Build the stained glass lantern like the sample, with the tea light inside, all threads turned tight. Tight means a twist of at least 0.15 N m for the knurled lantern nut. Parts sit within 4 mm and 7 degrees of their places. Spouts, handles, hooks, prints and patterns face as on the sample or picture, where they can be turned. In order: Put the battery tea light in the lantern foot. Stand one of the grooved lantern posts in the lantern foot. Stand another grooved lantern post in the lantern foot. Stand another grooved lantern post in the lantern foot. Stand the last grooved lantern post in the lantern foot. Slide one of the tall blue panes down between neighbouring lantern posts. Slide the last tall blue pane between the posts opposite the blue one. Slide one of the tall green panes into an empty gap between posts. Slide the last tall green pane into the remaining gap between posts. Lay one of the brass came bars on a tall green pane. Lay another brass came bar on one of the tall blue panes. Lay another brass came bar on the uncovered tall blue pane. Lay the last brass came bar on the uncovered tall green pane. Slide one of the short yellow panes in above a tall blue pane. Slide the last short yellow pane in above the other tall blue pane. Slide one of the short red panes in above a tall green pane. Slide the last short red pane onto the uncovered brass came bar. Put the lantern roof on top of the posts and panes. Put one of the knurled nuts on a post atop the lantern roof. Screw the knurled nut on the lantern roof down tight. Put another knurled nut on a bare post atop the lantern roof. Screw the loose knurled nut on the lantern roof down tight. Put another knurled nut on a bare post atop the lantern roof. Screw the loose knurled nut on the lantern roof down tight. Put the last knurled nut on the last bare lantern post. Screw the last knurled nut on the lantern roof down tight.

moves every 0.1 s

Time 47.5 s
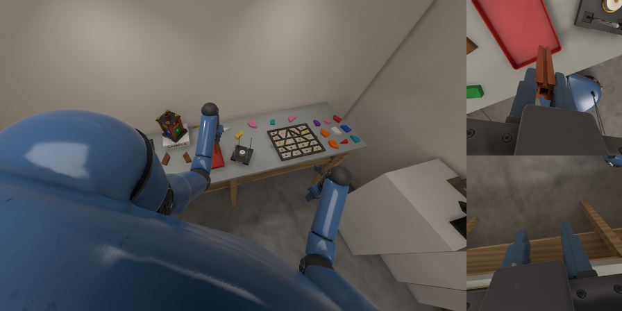C557 R596689310500600500404500473039e565653240 L476681392501600505594500465021e466646313

L508492505
L516485512
L524479520
L530474525
L535471525
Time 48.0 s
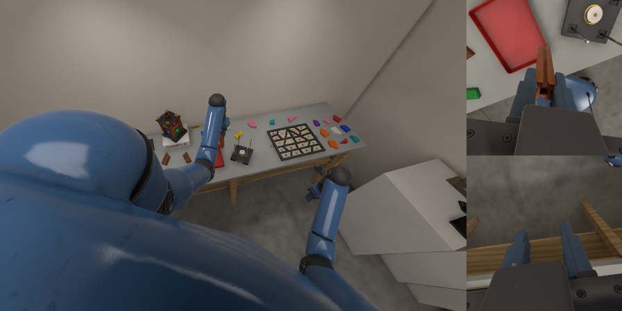C557 R596689310500600500404500473039e565653240 L487672400501600505594501465021e471639323

L538473520500500499500
L543479509
L547487498
L547497486500499500500
L543504478
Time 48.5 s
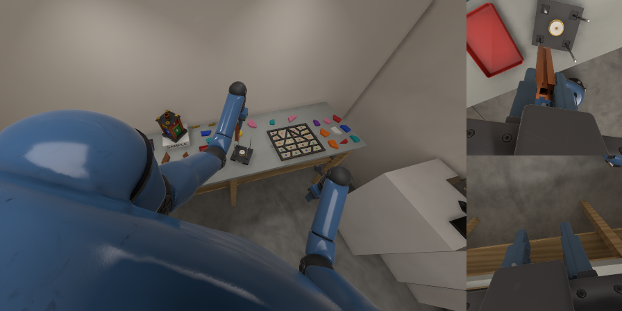C557 R596689310500600500404500473039e565653240 L510664403502600505594500465021e483631329

L534506478
L523505484
L512502492
hold
hold
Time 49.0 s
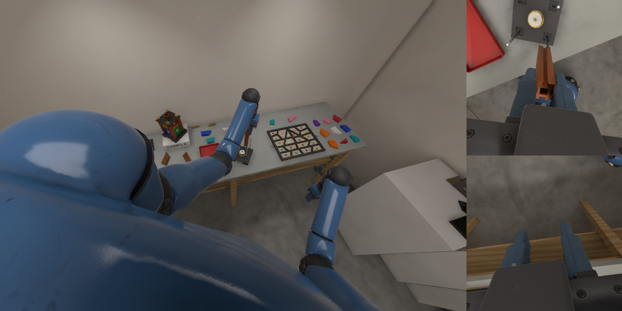C557 R596689310500600500404500473039e565653240 L522666396502600505594500466021e487633325

hold
hold
L500499499
hold
L499499499
